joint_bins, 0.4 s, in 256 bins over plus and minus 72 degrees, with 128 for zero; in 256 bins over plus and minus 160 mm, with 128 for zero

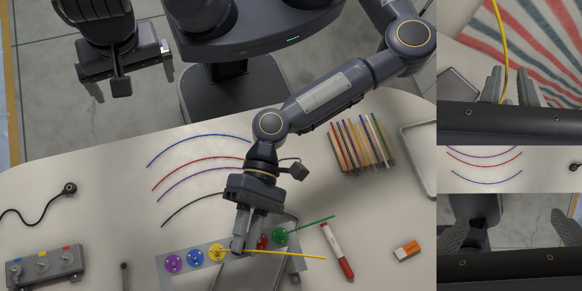R joints 29 -4 20 94 -18 87 -8, 350 -352 371, 0 0 -100, 0 -100 0, 110. L joints -6 91 63 73 5 -45 -47, 647 -259 236, 84 -54 -11, -36 -68 63, 20. Torso joints 541. Camera 698 -320 941, -33 11 -94, 32 95 -1

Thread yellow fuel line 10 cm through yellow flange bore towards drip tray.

128 128 128 128 128 128 128 255 128 128 128 128 128 128 128 1 128
